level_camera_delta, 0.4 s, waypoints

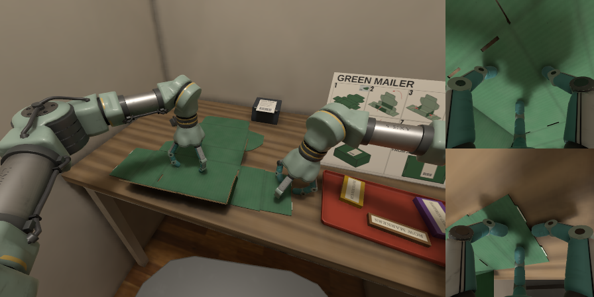R 183 445 363, -20 98 6, 25 11 -96, 42, tips 0 -29 133, 25 15 132, -25 14 133. L -102 433 473, 0 100 -1, 32 1 95, 81, tips 0 49 147, 42 -25 147, -41 -24 147. Base. Head 8 38. Camera 1251, 0 62 78, 100 0 0

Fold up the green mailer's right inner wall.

R489498504502500510501t500500500i500500500m500500500 L499516500501500500499t500500500i494504501m495497502 E501500
